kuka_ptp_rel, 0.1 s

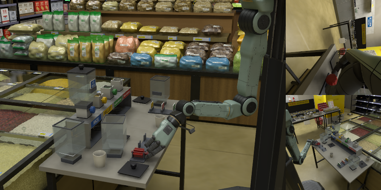R joints -7 -3 105 9 -50 -66, 612 75 757, 54 -35 -76, 55 84 0, 20, tips 20 28 148, 20 82 150, 8 52 89, -14 48 79. Torso joints 603. Base. Camera 1031 1436 1512, -26 -91 -32, -96 28 -1

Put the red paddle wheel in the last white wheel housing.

GRIP(17.2)
SET_thumb({thumb_x 0.1, thumb_y 2.5, thumb_z -0.9})
SET_index({index_x 0.4, index_y -2.2, index_z -0.8})
